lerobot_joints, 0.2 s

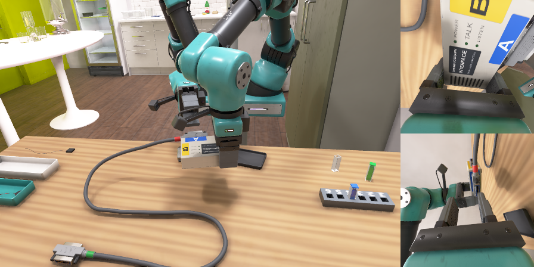R joints -19 41 129 5 -66 69, 630 -72 153, 94 30 -15, -14 -6 -99, 42. L joints -21 59 67 -17 68 -47, 733 24 110, -10 -2 -99, -97 -21 10, 75. Camera 1245 63 434, -86 -16 -48, -16 99 -5
{"right_j1.pos": -18.9, "right_j2.pos": 41.2, "right_j3.pos": 129.3, "right_j4.pos": 5.5, "right_j5.pos": -66.2, "right_j6.pos": 68.7, "right_grip.pos": 45, "left_j1.pos": -21.0, "left_j2.pos": 58.9, "left_j3.pos": 66.9, "left_j4.pos": -16.7, "left_j5.pos": 67.7, "left_j6.pos": -47.5, "left_grip.pos": 79}

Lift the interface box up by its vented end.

{"right_j1.pos": -18.9, "right_j2.pos": 41.2, "right_j3.pos": 129.3, "right_j4.pos": 5.5, "right_j5.pos": -66.2, "right_j6.pos": 68.7, "right_grip.pos": 45, "left_j1.pos": -21.1, "left_j2.pos": 57.9, "left_j3.pos": 65.9, "left_j4.pos": -14.2, "left_j5.pos": 70.7, "left_j6.pos": -44.9, "left_grip.pos": 69}
